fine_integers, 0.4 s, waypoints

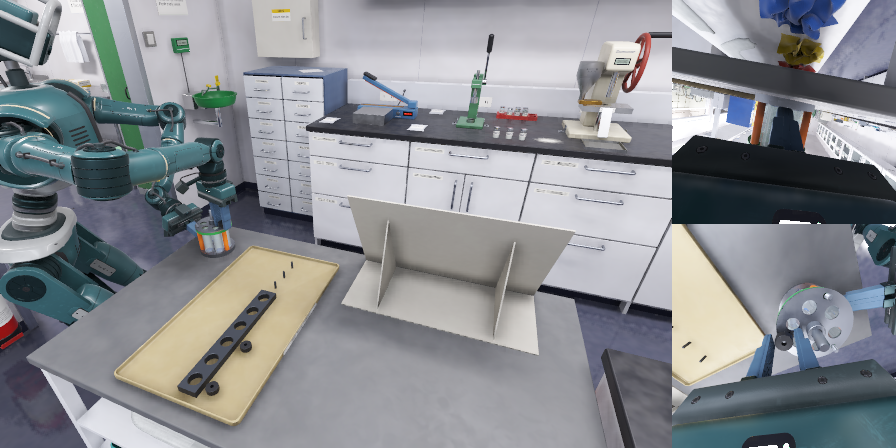R 430 -250 99, 0 0 -100, -50 87 0, 29. L 376 -175 25, 53 -75 -39, 82 57 1, 0. Base. Camera 388 -1202 592, 33 81 -49, 92 -38 -2
43041,-24980,9856,-8065,30326,-31,2870,37572,-17506,2476,9417,17905,-6138,0,0,0,0

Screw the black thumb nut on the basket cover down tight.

43110,-25068,9777,-19813,24382,52,2870,37480,-17364,1317,9563,18238,-6060,45,9,10,0
